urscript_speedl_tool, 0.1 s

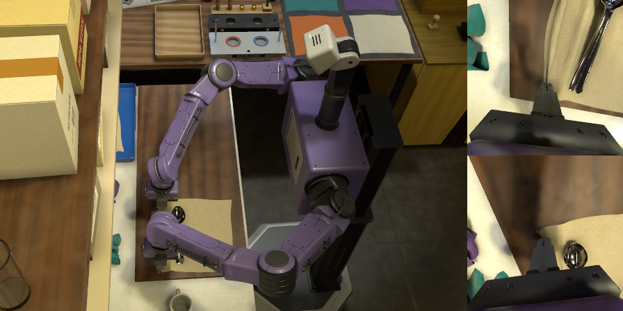R -137 1522 894, -6 100 -1, 100 7 7, 2. L -126 1521 703, -7 100 -1, 100 7 6, 2. Base. Camera 1540, 5 81 59, 100 -6 0

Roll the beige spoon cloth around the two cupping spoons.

speedl(in_tool([0.004, 0.024, -0.058, 0.31, -0.04, 0.01]), a=5) # right
rq_move(246) # right
speedl(in_tool([0.006, 0.023, -0.062, 0.27, 0.00, 0.00]), a=5) # left
rq_move(246) # left
set_base([0.000, 0.000, 0.00])
